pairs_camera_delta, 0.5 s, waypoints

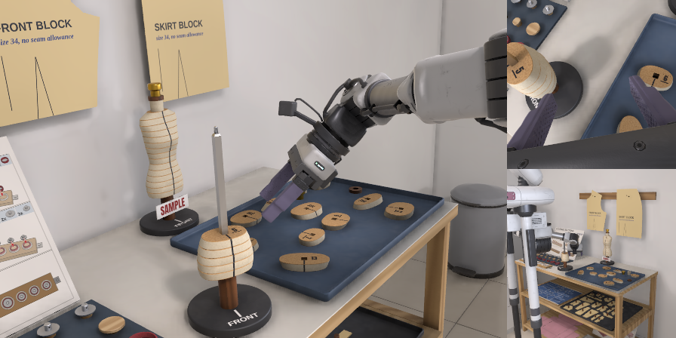R 26 55 854, -67 71 21, -2 -30 96, 84. Base. Camera 1213, -5 -95 -30

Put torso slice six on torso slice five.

position x=-38 y=+43 z=+123 rotation rx=+2.2 ry=+34.1 rz=+10.7 | base forward=+0 left=+0 turn_left=+0.0
